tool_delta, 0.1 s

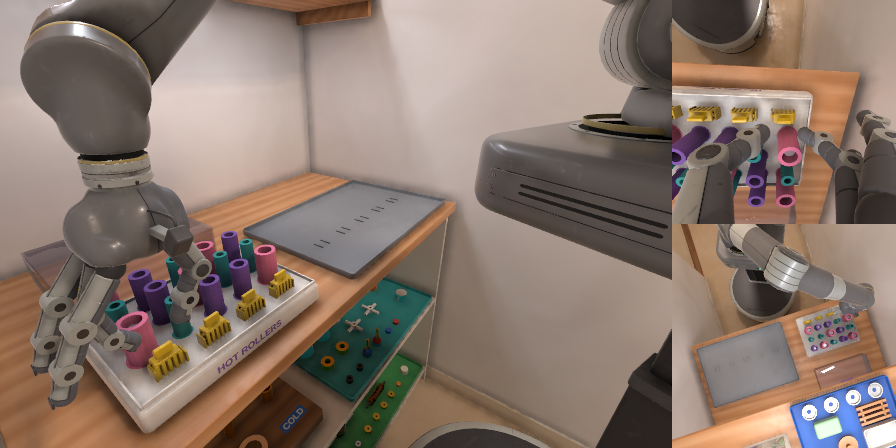R -228 274 308, -4 100 -3, -60 -5 -80, 37, tips 0 -31 176, 30 102 173, 0 29 178, -30 101 173. Base. Camera 392, -1 43 90, 100 2 0

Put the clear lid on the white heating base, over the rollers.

R479496472501499500515t500492500i500518488m500507500r500518489 B500500500
